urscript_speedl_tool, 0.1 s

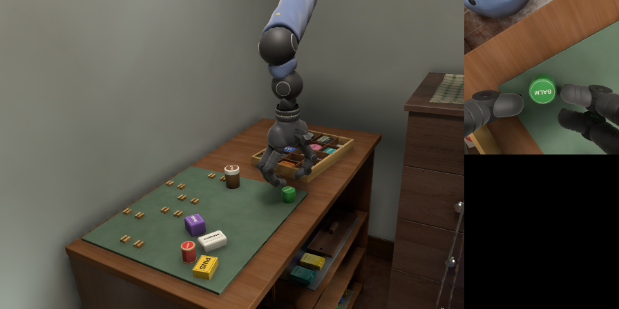R 119 527 1000, 1 100 1, -90 1 -43, 37, tips 0 -30 159, 15 29 161, -15 29 161. Camera 597, -3 40 91, 100 7 0

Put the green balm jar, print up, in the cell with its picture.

speedl(in_tool([0.000, -0.005, 0.051, 0.00, 0.00, 0.00]), a=5)
rq_move(192)
set_thumb([0.000, 0.000, 0.000])
set_index([0.000, 0.000, 0.000])
set_middle([0.000, 0.000, 0.000])
